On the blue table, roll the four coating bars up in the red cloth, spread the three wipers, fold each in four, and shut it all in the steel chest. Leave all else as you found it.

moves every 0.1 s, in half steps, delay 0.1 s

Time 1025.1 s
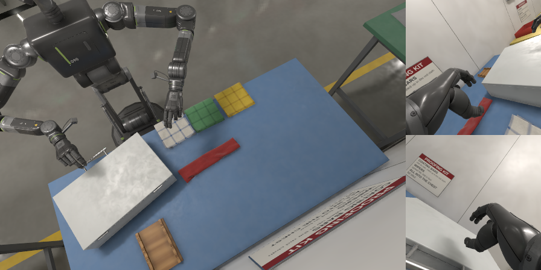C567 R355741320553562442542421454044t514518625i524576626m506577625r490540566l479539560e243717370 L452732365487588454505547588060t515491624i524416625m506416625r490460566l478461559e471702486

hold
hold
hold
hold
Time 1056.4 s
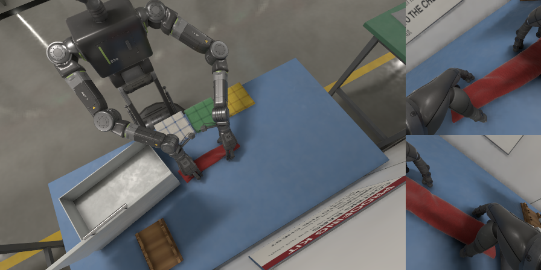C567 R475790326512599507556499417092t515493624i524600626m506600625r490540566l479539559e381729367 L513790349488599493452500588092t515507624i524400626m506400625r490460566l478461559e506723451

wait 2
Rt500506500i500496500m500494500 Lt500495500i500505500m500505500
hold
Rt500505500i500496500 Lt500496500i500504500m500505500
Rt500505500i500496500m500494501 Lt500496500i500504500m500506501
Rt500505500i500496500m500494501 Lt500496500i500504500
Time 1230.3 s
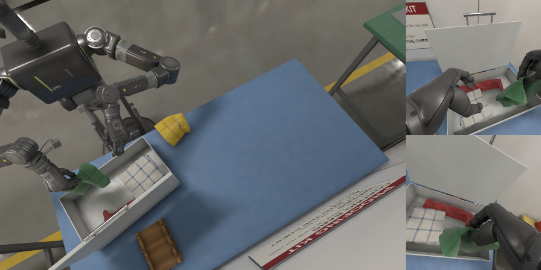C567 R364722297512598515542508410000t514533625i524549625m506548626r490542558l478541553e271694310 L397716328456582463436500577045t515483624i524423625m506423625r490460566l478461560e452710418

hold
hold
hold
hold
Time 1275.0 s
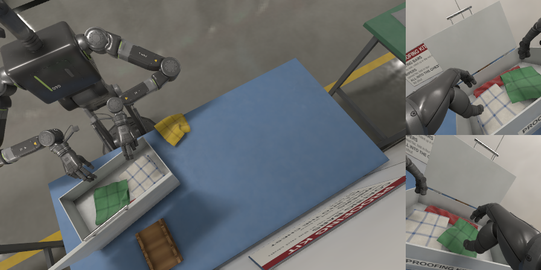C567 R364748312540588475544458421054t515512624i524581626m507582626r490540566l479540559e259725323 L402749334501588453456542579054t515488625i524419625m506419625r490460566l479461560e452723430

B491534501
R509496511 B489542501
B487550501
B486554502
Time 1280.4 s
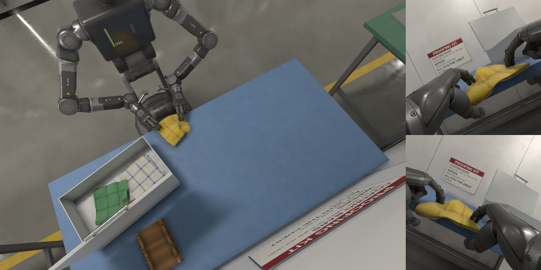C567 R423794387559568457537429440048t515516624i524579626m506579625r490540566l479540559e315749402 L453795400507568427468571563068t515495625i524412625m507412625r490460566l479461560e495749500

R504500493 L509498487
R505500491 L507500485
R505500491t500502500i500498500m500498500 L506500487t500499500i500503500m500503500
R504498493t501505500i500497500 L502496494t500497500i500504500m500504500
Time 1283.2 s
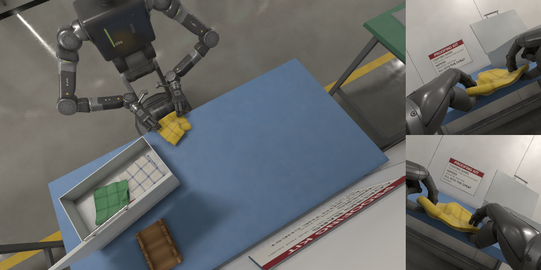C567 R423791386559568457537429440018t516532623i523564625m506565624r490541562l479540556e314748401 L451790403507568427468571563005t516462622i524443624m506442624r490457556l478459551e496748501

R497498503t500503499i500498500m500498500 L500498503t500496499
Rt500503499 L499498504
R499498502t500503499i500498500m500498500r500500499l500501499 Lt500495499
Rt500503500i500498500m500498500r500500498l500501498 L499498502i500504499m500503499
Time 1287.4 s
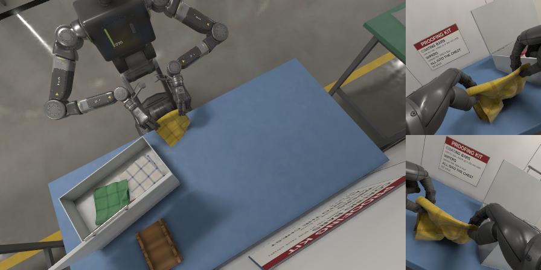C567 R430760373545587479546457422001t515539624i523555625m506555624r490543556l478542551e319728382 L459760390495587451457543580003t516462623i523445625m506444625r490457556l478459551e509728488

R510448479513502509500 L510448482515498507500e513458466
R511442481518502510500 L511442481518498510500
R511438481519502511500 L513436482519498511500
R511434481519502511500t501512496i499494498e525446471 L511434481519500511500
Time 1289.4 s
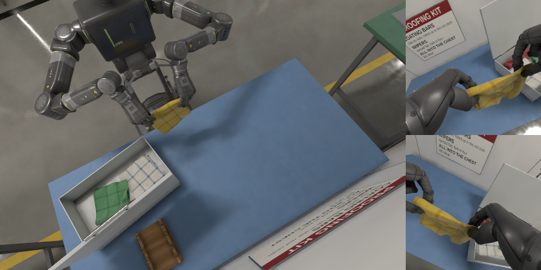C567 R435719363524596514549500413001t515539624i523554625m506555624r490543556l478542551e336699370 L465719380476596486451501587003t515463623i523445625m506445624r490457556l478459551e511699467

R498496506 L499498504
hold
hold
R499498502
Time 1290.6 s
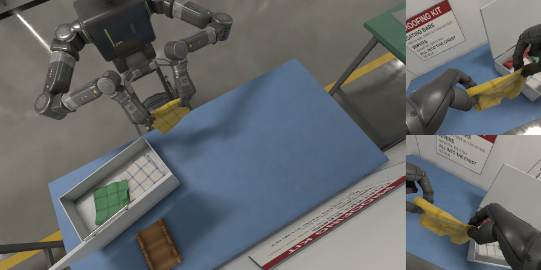C567 R435718363524596514549500413001t515539624i523554625m506555624r490543556l478542551e336698369 L465719380476596486451501587003t515463623i523445625m506445624r490457556l478459551e511699467

B506479500
B508468500
B511459500
B513451500
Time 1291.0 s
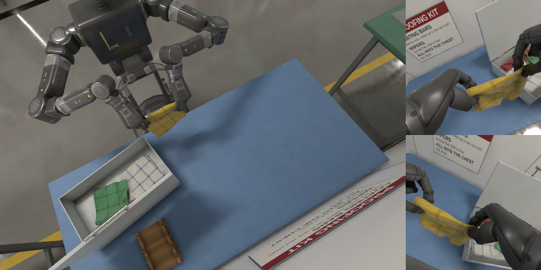C567 R426718354524596513549500413001t515539624i523554625m506555624r490543556l478542551e326699360 L456719371476596486451501587003t515463623i523445625m506445624r490457556l478459551e502699458

B515445500
B516441500
B516440501
B516440501
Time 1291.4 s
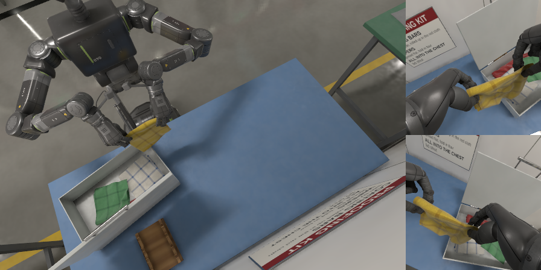C567 R407719336524596514549500413001t515539624i523554625m506555624r490543556l478542551e309698342 L438719353476596486451501587003t515463623i523445625m506445624r490457556l478459551e484699440

L499496504 B516442500
B515446500
B513451500
B511458500
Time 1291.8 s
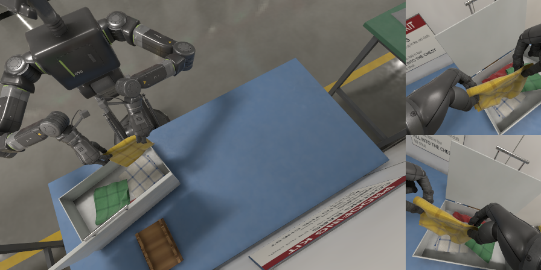C567 R389719318524596514549500413001t515539624i523554625m506555624r490543556l478542551e291698325 L420719336477596486451500587003t515463623i523445625m506445624r490457556l478459551e466699423

B508467500
B506477500
B503488500
hold
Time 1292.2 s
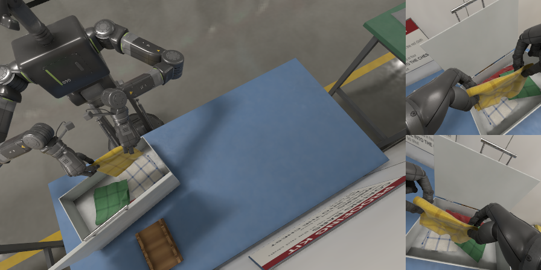C567 R381719311524596514549500413001t515539624i523554625m506555624r490543556l478542551e284698317 L411719328477596486451501587003t515463623i523445625m506445624r490457556l478459551e459699416

hold
hold
hold
hold
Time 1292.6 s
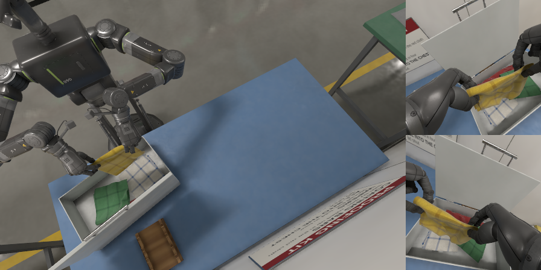C567 R383718312524596514549500413001t515539624i523554625m506555624r490543556l478542551e283698318 L413719329476596486451501587003t515463623i523445625m506445624r490457556l478459551e459699416

hold
hold
hold
hold
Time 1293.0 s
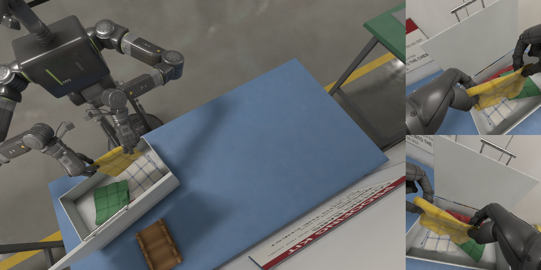C567 R382719311524596514549500413001t515539624i523554625m506555624r490543556l478542551e283698318 L412719328476596486451501587003t515463623i523445625m506445624r490457556l478459551e458699416

hold
hold
hold
R492502506500494500500 L488504511500494500500
R487508509500490500500 L479512519502490501500
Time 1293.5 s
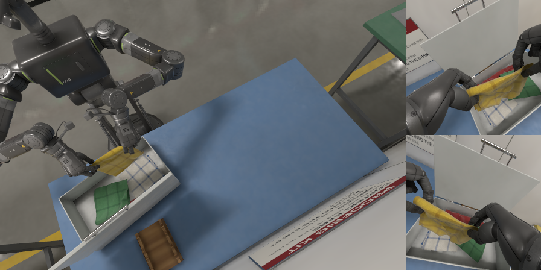C567 R382719311524596514550500413001t515539624i523554625m506555624r490543556l478542551e283699318 L412719329476596486450501587003t515463623i523445625m506445624r490457556l478459551e458699416

R482510511500488500500 L472516523502488501500
R484510513502488501500 L473516525502488501500
R484510513502486501500 L473516525500486500500
R485510511502486501500 L475516523502486501500
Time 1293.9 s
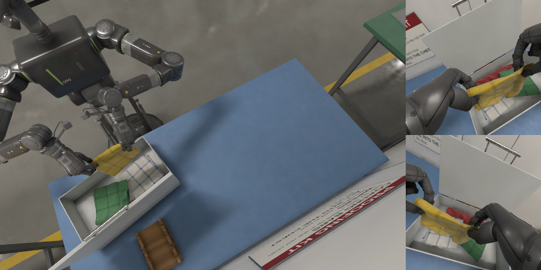C567 R379721313522596516557501418001t515539624i523554625m506555624r490543556l478542551e278700318 L407722333477596485443499582003t515463623i523445625m506445624r490457556l478459551e457701414

R485512511502488501500 L476516522503488500500
R485516511501488498500 L477520520503488500500
R487522512501492498500 L480526517
R488526511502496501500 L481530516502498501500
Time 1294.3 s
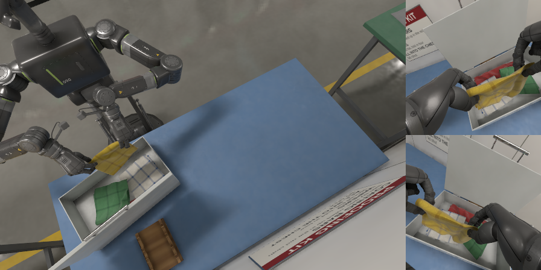C567 R376724315520596519564501423001t515539624i523554625m506555624r490543556l478542551e274703319 L402727337478596484436498577003t515463623i523445625m506445624r490457556l478459551e456703412

R488530511 L487532512
R491532511 L490536512502500501500
R491536511502500501500 L491538511502500501500
R492534509 L491538508e500514506
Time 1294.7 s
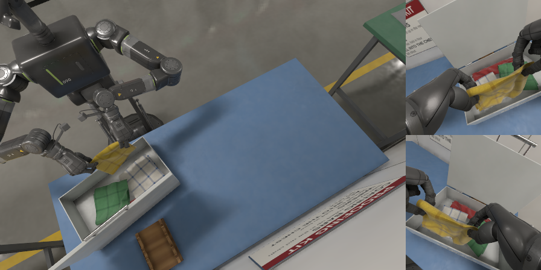C567 R374731317519596520565503424001t515539624i523554625m506555624r490543556l478542551e271706321 L400734339477596485436497576003t515463623i523445625m506445624r490457556l478459551e455708413

R492534506502502501500 L495536506502500501500
R496534505502500501500 L496536505
R499534504503500503500 L499534504503500503500
R500534503 L500534503
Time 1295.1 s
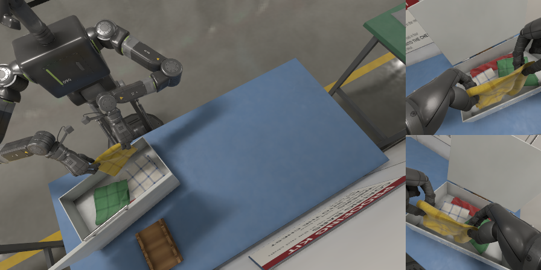C567 R372739318518596521565504424001t515539624i523554625m506555624r490543556l478542551e270709322 L398742340477596486436496577003t515463623i523445625m506445624r490457556l478459551e455711414

R500534503502500501500 L500534503503500503500
R500532503502500501500 L500532503
R499520502502500501500 L500520503
Re500496500
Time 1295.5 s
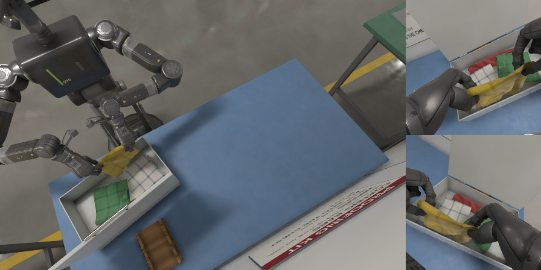C567 R372746318517596523564507424001t515539624i523554625m506555624r490543556l478542551e270712323 L398749340475596488436493576003t515463623i523445625m506445624r490457556l478459551e455714416

hold
R500496503
hold
hold
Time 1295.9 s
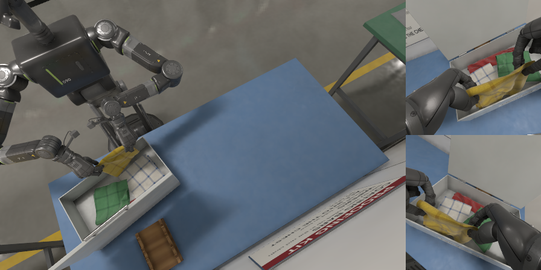C567 R372746318517596523564507424001t515539624i523554625m506555624r490543556l478542551e269711323 L398749340475596487436493576003t515463623i523445625m506445624r490457556l478459551e455714416

hold
hold
hold
hold
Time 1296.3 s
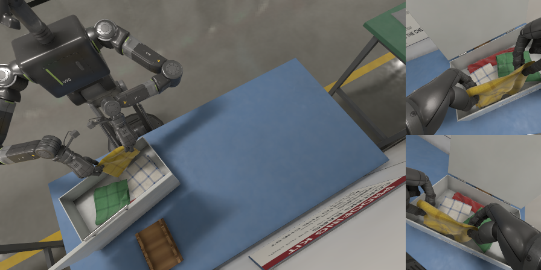C567 R372746318517596523564507424001t515539624i523554625m506555624r490543556l478542551e270711323 L398749340475596487436493576003t515463623i523445625m506445624r490457556l478459551e455714416

hold
hold
R504506495503500503500 L504506495502500504500
R510514488505500504500 L510514488503500505500
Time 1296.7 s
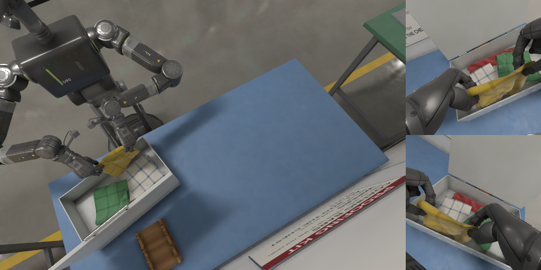C567 R372746318517596523564507424001t515539624i523554625m506555624r490543556l478542551e270711322 L398749340475596488436493576003t515463623i523445625m506445624r490457556l478459551e455714416

R515518486505500504500 L516520485506498505500
R516520485505500504500 L516520485506500505500
R517522483506500505500 L514522483506500505500i500505499
R518524479508500507500 L517522483506500505500
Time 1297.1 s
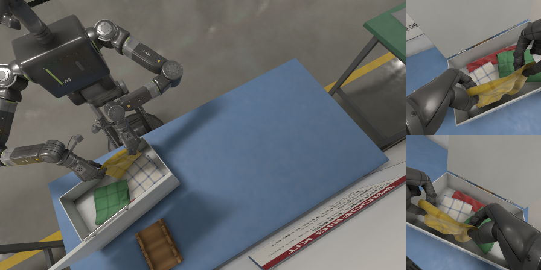C567 R375751315514595527564512424001t515539624i523554625m506555624r490543556l478542551e274713322 L401754336471595491436487576003t515463623i523445625m506445624r490457556l478459551e454716416

R520524477506500508500 L519524482506500505500
R521524476505500507500 L520524480506500505500
R520524477506500505500 L518522479506500505500
R518524479506500505500 L516520482506500505500
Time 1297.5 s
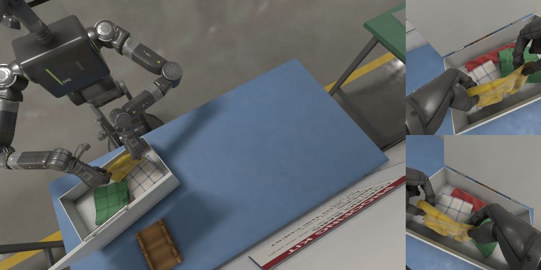C567 R379756310509595531563519425001t515539624i523554625m506555624r490543556l478542551e281714321 L405759332467594496437481575003t515463623i524446625m506445624r490457556l478459551e453717416

R517522480506500505500 L516518482506500505500
R519520482506500505500 L514518483506500505500
R517520480506502505500 L517518483506498505500
R517522480505502504500 L517520483506500505500
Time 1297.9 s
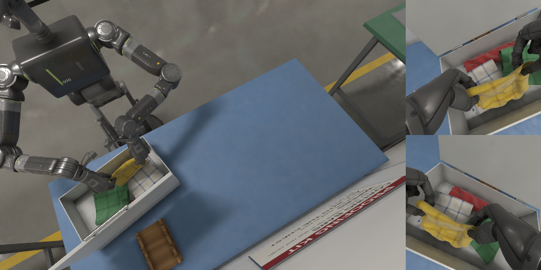C567 R383761305505593536563525426001t515539624i523554625m506555624r490543556l478542551e288715321 L408763328464593501438475574003t515463623i524446625m506445624r490457556l478459551e452718414

R518524479505500504500 L517520480506500505500e494500489
R518526479506500505500 L517522480506500505500e493498486
R520526477506500505500 L518522479505500504500
R520526477506500505500 L520522480505500504500
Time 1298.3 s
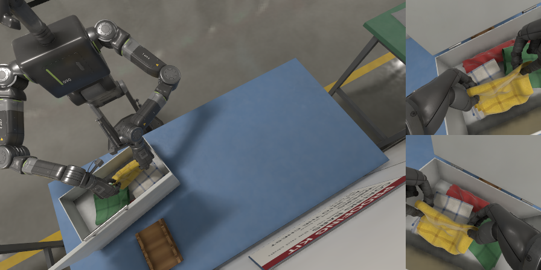C567 R387766301502591541561531427001t515539624i523554625m506555624r490543556l478542551e295717322 L412768324460592505439469573003t515463623i524446625m506445624r490457556l478459551e450718412

R521524476505500504500 L517522480506500505500
R520524477505500504500 L519522482506498505500
R518522479503500505500 L516518482505498504500
R516518482 L513516485503500503500
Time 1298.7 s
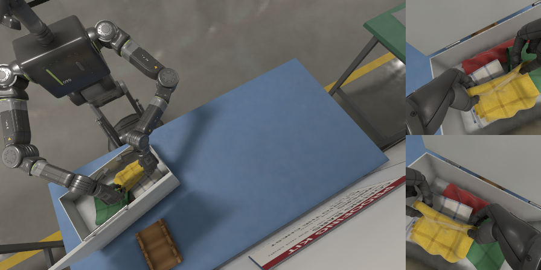C567 R391772296499590544560536429001t515539624i523554625m506555624r490543556l478542551e305717323 L416773320457590509440464571003t515463623i524446625m506445624r490457556l478459551e448719409

R514516483503500503500t501513495m500495498 L513514485503500503500
R513516485503502503500t501512496 L513514485503500503500
R514516483503502503500 L513514485503500503500
R514516483503500503500 L513514485503500503500
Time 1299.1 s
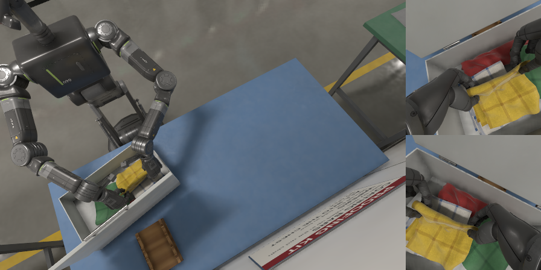C567 R394776292497588547559539430001t515539624i523554625m506555624r490543556l478542551e313717326 L419777316455589511441461570003t515463623i524446625m506445624r490457556l478459551e445720406

R514516483503500503500 L513514485503500503500
R512514486503500503500 L512512486503500503500
R507508492 L507508492
hold
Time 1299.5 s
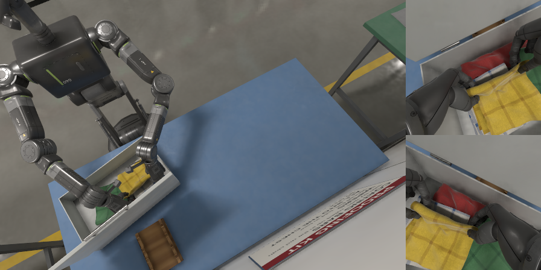C567 R397780289495587549558542431001t515538624i523554625m506554624r490543556l478542551e323715329 L421780313453587513442458569003t515463623i524446625m506445624r490457556l478459551e442720403

R497498503 L499498502
hold
hold
hold
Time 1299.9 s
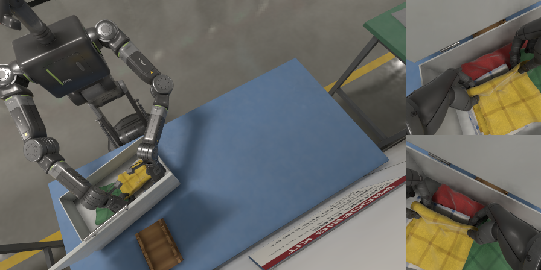C567 R397780288495587549558542431001t515538624i523554625m506554624r490543556l478542551e323715329 L421780313453587513441458569003t515463623i524446625m506445624r490457556l478459551e442720403

hold
hold
R496496505
hold
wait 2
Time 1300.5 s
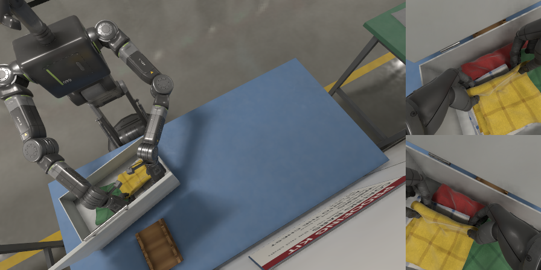C567 R397780289495587549558542431001t515538624i523554625m506554624r490543556l478542551e323715329 L421780313453587513441458569003t515463623i524446625m506445624r490457556l478459551e442720403

R501496498493500496500m500496498 L501496498494500495500
R504494495487500491500t500507497i500498499m500499499r500499502l501499501 L504494495488500490500t501495498i499500499m500500499r500500502l501500501
R502492494485500487500t500498499i500505500m500505500r500499503l501498505 L507494495486500488500t500503500i500493500m500494501r500501504l501502505
R501492496485500487500t500498500i500503500m500503501r500498508l500499505e465506488 L507496495486500488500t500503501i500494500m500495501r500501506
